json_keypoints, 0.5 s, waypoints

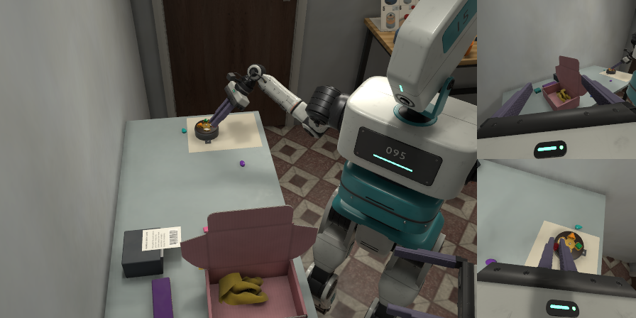R -19 -722 84, 55 -39 -74, -58 -82 0, 14. L 409 129 318, 26 -96 -12, -96 -27 6, 128. Base. Camera 989 148 1085, -60 -44 -67, -60 80 0
{"right": {"points": [-85.3, -675.5, 172.9, -9.5, -707.9, 84.1, -29.2, -735.8, 84.0]}, "left": {"points": [377.5, 243.7, 332.5, 338.3, 108.7, 322.6, 480.3, 149.2, 313.0]}, "base": [0.0, 0.0, 0.000]}

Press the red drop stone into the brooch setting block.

{"right": {"points": [-107.2, -705.0, 162.6, -36.0, -743.8, 73.6, -47.6, -760.1, 73.7]}, "left": {"points": [377.2, 243.5, 332.3, 338.1, 108.4, 322.4, 480.1, 149.0, 312.9]}, "base": [-0.1, 0.0, 0.000]}
